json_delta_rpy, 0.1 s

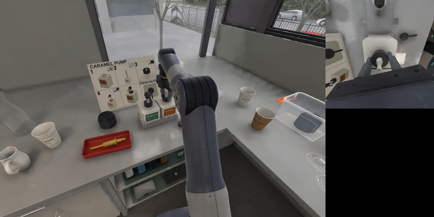R 641 10 143, 0 -1 -100, -86 -51 0, 46. Base. Head -10 40. Camera 25 139 590, 75 -13 -64, -17 -98 0

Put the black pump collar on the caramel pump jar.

{"arm": {"position": {"x": -0.1, "y": 0.0, "z": -0.6}, "rotation": {"roll": 0.2, "pitch": 0.1, "yaw": -11.8}, "grip": 0.33}}
